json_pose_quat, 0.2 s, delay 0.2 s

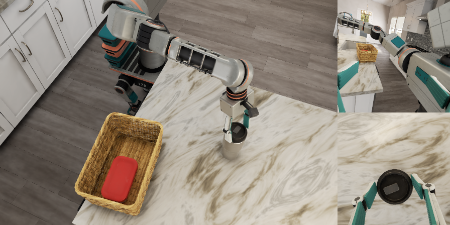R 703 -620 1100, 22 -12 -97, -46 -89 0, 80. L 391 98 1286, -38 -92 -7, -92 38 0, 144. Camera 720 -1203 2049, -24 49 -84, 91 40 -3
{"right": {"position": [0.703, -0.620, 1.100], "rotation": [0.031, 0.964, -0.234, 0.119], "gripper": 0.080}, "left": {"position": [0.391, 0.098, 1.286], "rotation": [0.567, 0.406, -0.607, 0.380], "gripper": 0.144}}

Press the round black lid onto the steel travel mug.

{"right": {"position": [0.703, -0.620, 1.098], "gripper": 0.103}, "left": {"position": [0.392, 0.098, 1.287]}}
